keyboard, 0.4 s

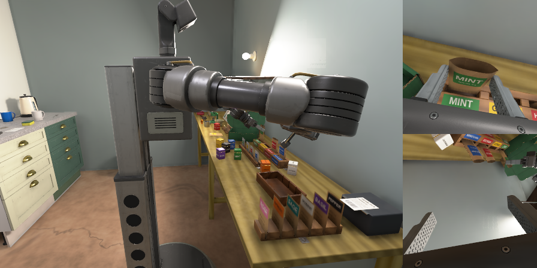R 405 234 825, 37 41 84, -82 -29 50, 110. L 399 353 1334, 81 58 8, 10 0 -99, 63. Base. Camera 483, 0 28 96, 100 1 0

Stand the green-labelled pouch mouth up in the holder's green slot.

L> f25 s2 x1
